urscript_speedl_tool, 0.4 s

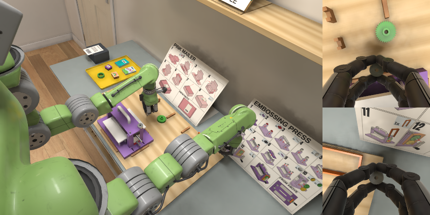R 363 808 490, 5 100 4, 81 -2 -59, 0, tips 19 -5 146, 18 6 146, -18 5 146, -18 -6 146. L 13 803 694, 6 100 4, 41 2 -91, 0, tips 19 5 146, 18 -6 147, -18 -4 146, -18 7 146. Base. Camera 895, 7 74 67, 100 -9 0

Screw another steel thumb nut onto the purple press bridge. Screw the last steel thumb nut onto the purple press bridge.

speedl(in_tool([0.006, 0.000, -0.089, 0.00, 0.00, 0.00]), a=5) # right
rq_move(255) # right
set_thumb([0.000, 0.000, 0.000]) # right
set_index([0.000, 0.000, 0.000]) # right
set_middle([0.000, 0.000, 0.000]) # right
set_ring([0.000, 0.000, 0.000]) # right
speedl(in_tool([0.008, -0.002, -0.088, 0.00, 0.00, 0.00]), a=5) # left
rq_move(255) # left
set_thumb([0.000, 0.000, 0.000]) # left
set_index([0.000, 0.000, 0.000]) # left
set_middle([0.000, 0.000, 0.000]) # left
set_ring([0.000, 0.000, 0.000]) # left
set_base([0.000, 0.000, 0.000])
